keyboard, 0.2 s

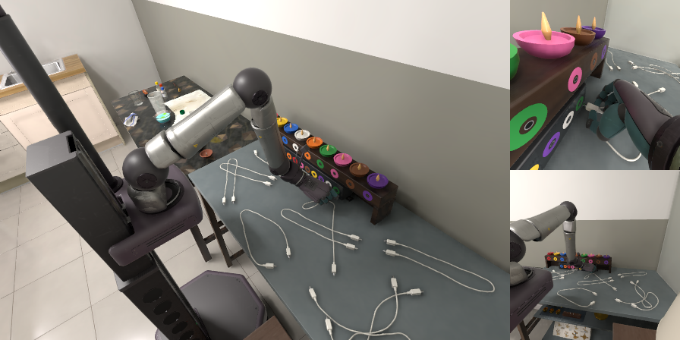R 184 774 704, 49 85 20, 61 -17 -77, 1, tips 20 35 107, 18 58 108, 7 45 62, -10 43 56, -22 42 51. Base. Camera 801, -9 65 75, 99 13 0

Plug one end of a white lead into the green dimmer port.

> d4 f1 w3 x1
